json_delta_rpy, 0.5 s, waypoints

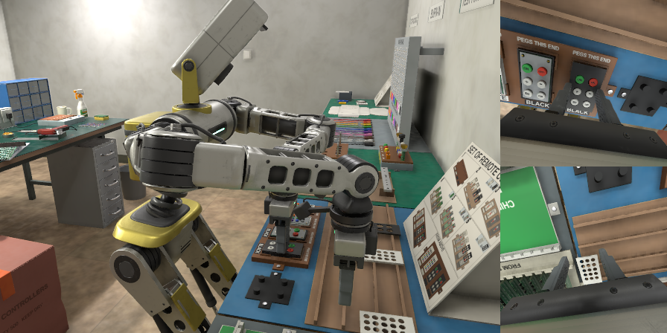R 479 -295 884, 0 0 -100, -10 99 0, 56. L 314 -90 837, 0 0 -100, 7 -100 0, 45. Base. Camera 518 -908 1300, -32 90 -30, 94 33 -1

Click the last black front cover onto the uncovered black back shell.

{"right": {"position": {"x": 0.2, "y": 0.1, "z": 0.7}}, "left": {"position": {"x": 116.8, "y": 101.5, "z": 29.7}, "rotation": {"roll": -0.2, "pitch": -0.1, "yaw": 0.0}, "grip": 0.58}, "base": {"forward": 0.0, "left": 0.1, "turn_left": 0.0}}
